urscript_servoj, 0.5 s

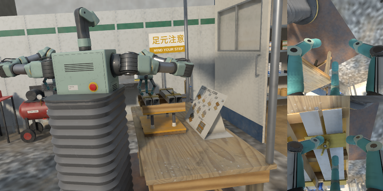R joints 73 51 -63 130 -141 137 134, 376 -234 252, 0 0 -100, 32 95 0, 56, tips 0 -36 146, 31 18 146, -31 18 146. L joints 89 82 -71 121 -130 132 90, 349 423 314, 0 0 -100, -15 99 0, 68, tips 0 42 147, 36 -21 147, -36 -21 147. Torso joints 428. Base. Camera -1031 -499 537, 96 20 -21, 19 -98 -7
servoj([1.2719, 0.8976, -1.0936, 2.2762, -2.4599, 2.3900, 2.3326]) # right
rq_move(155) # right
set_thumb([0.000, -0.036, 0.146]) # right
set_index([0.031, 0.018, 0.146]) # right
set_middle([-0.031, 0.018, 0.146]) # right
servoj([1.5522, 1.4237, -1.2469, 2.1095, -2.2616, 2.3106, 1.5755]) # left
rq_move(133) # left
set_thumb([0.000, 0.042, 0.147]) # left
set_index([0.036, -0.021, 0.147]) # left
set_middle([-0.036, -0.021, 0.147]) # left
set_torso([0.428])
set_base([0.000, 0.000, 0.0000])

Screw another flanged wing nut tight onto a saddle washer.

servoj([1.3329, 0.8152, -1.1758, 2.1567, -2.4517, 2.3343, 2.3416]) # right
rq_move(154) # right
servoj([1.5503, 1.4202, -1.2482, 2.1065, -2.2627, 2.3087, 1.5767]) # left
set_thumb([0.000, 0.041, 0.147]) # left
set_index([0.037, -0.021, 0.147]) # left
set_middle([-0.037, -0.021, 0.147]) # left
set_base([0.000, 0.000, 0.0001])
